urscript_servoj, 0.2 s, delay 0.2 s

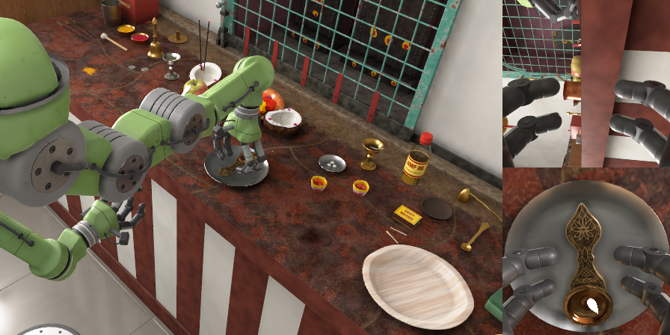R joints -14 51 20 17 143 117 69, 642 -45 18, -11 1 -99, 6 100 0, 46, tips 18 -31 131, 18 31 130, -18 42 139, -18 -39 136. L joints -64 -24 12 81 52 91 -93, 416 58 -15, 98 16 8, 8 1 -100, 45, tips 18 31 131, 18 -30 131, -18 -31 131, -18 30 131. Torso joints 590. Camera -97 -704 832, 60 49 -64, 69 -72 10
servoj([-0.2491, 0.8936, 0.3544, 0.3047, 2.4964, 2.0380, 1.1968]) # right
rq_move(161) # right
set_thumb([0.018, -0.031, 0.131]) # right
set_index([0.018, 0.031, 0.130]) # right
set_middle([-0.018, 0.042, 0.139]) # right
set_ring([-0.018, -0.039, 0.136]) # right
servoj([-1.1198, -0.4250, 0.2050, 1.4164, 0.9135, 1.5910, -1.6298]) # left
rq_move(164) # left
set_thumb([0.018, 0.031, 0.131]) # left
set_index([0.018, -0.030, 0.131]) # left
set_middle([-0.018, -0.031, 0.131]) # left
set_ring([-0.018, 0.030, 0.131]) # left
set_torso([0.590])

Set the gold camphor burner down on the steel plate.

servoj([-0.2671, 0.6381, 0.7431, 0.3825, 2.3073, 2.3247, 1.0442]) # right
set_thumb([0.018, -0.032, 0.131]) # right
set_middle([-0.018, 0.032, 0.131]) # right
set_ring([-0.018, -0.031, 0.130]) # right
servoj([-1.1224, -0.4077, 0.1753, 1.4242, 0.9112, 1.5950, -1.6268]) # left
set_torso([0.593])
